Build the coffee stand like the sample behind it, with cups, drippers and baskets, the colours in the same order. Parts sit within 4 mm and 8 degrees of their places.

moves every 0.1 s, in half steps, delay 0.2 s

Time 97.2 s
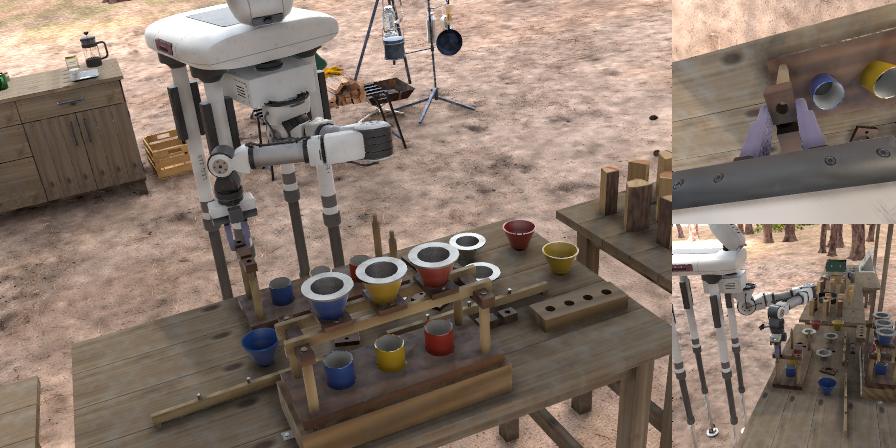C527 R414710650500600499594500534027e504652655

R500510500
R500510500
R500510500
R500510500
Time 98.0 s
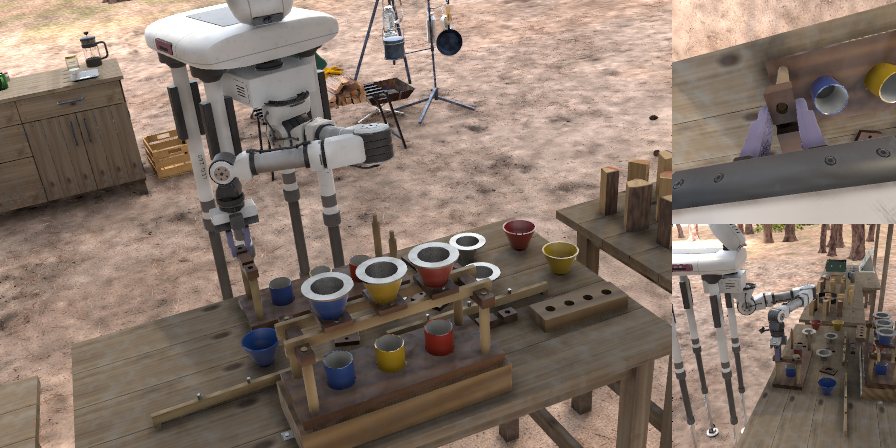C527 R414715650500600499594500534027e504654655

R500510500
R500508500
hold
hold
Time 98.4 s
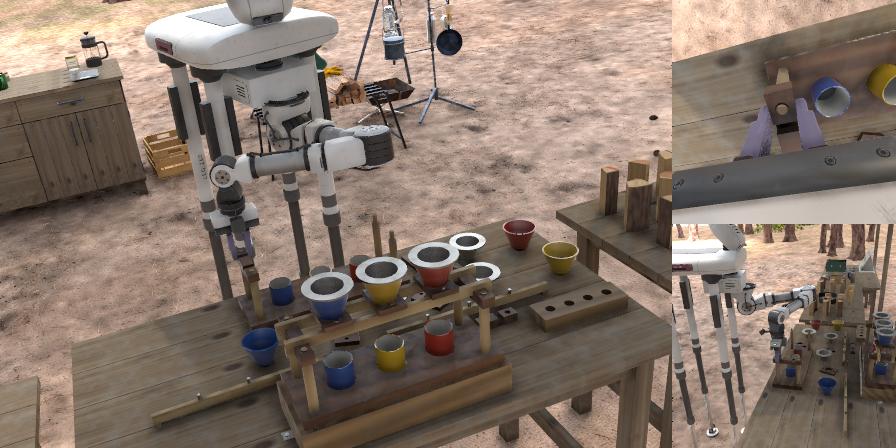C527 R414717650500600499594500534027e504655655

R500502500500500500519
hold
hold
hold
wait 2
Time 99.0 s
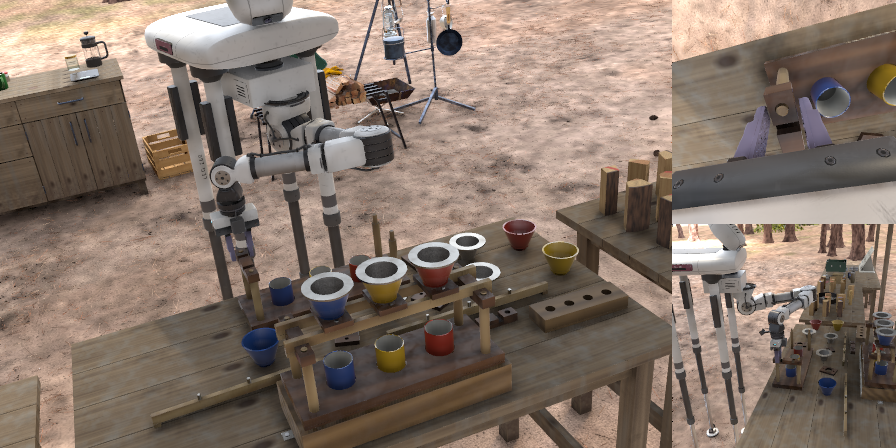C527 R414717650500600499594500534046e504655655

R500494500
R500482500
R509468496500496500500
R527456492500492500500
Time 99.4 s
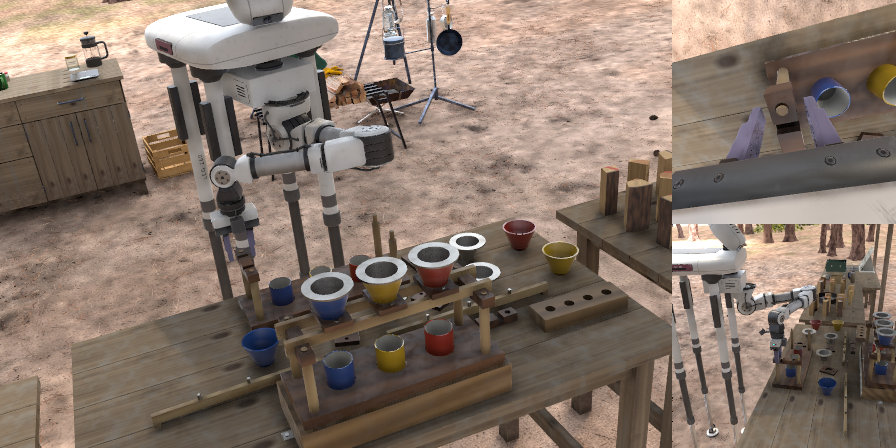C527 R414715650500600499594500534046e504654655

R549456483500484500500e543476542
R574466475500476500500e561484561
R592480469500470500506e572494576
R601492467500470500500e569502581
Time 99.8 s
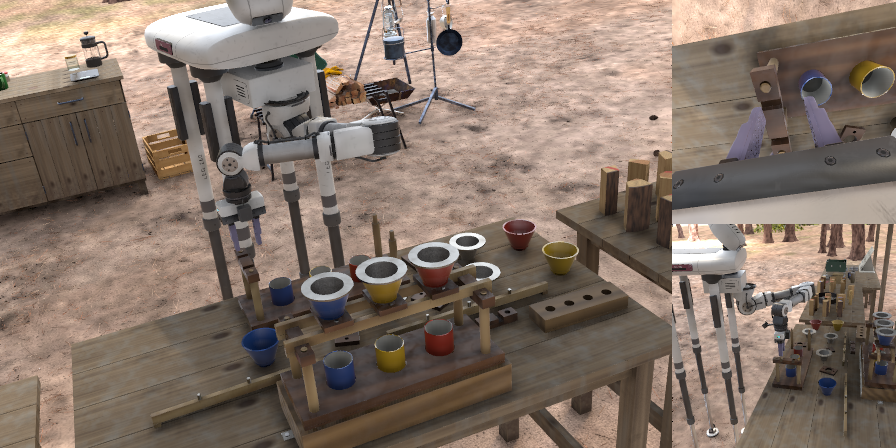C527 R424707646500600499590501544046e513650663

R603500466500468500500
R603506466500468500500
R601510465500468500500
R601512465500468498500e537508567
